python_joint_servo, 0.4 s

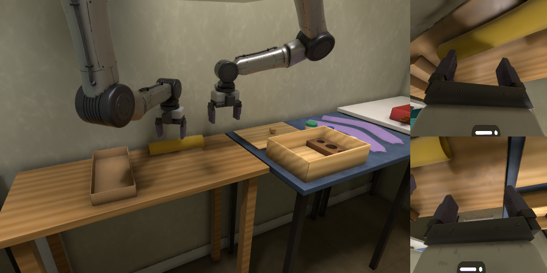R joints 20 46 -79 119 29 -78 77, 239 -185 891, 0 0 -100, -3 -100 0, 94. L joints 1 2 -43 90 2 -89 6, 305 6 833, 1 0 -100, -60 -80 0, 80. Torso joints 559. Base. Camera -525 254 1203, 83 -39 -41, -43 -91 0
right.servo_j([0.358, 0.806, -1.378, 2.085, 0.503, -1.365, 1.338])
right.gripper.move(0.094)
left.servo_j([0.009, 0.043, -0.752, 1.579, 0.034, -1.552, 0.112])
left.gripper.move(0.080)
torso.move(0.559)
base.move(0.000, 0.000, 0.000)

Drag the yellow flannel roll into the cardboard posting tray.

right.servo_j([0.354, 0.825, -1.375, 2.104, 0.506, -1.366, 1.338])
left.servo_j([0.168, 0.171, -0.997, 1.576, 0.235, -1.527, -0.498])
